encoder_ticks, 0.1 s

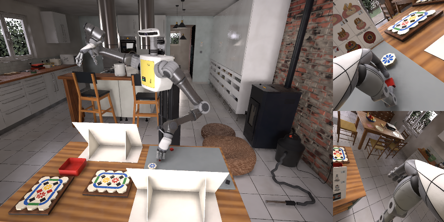R joints 94 59 -48 107 -102 102 -115, 549 -120 1444, 0 0 -100, 100 0 0, 104, tips 9 -10 133, 25 112 135, 7 113 135, -11 113 131. L joints -34 29 -3 119 -1 -50 59, 334 474 874, 13 -12 -98, -79 -61 -3, 12, tips 16 -30 123, 18 -70 123, 7 -47 80, -11 -44 72. Torso joints 915. Base. Camera 893 1291 1609, -56 -74 -37, -80 60 1
3123,2717,1498,3266,892,3206,742,104,9,-10,133,25,112,135,7,113,135,-11,113,131,1666,2379,2011,3400,2035,1484,2716,12,16,-30,123,18,-70,123,7,-47,80,-11,-44,72,915,0,0,2048

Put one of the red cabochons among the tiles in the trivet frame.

3123,2717,1498,3266,892,3206,742,104,9,-10,133,25,112,135,7,113,135,-11,113,131,1666,2378,2011,3398,2035,1486,2716,4,17,-36,122,18,-66,123,7,-47,80,-11,-44,72,915,0,0,2048
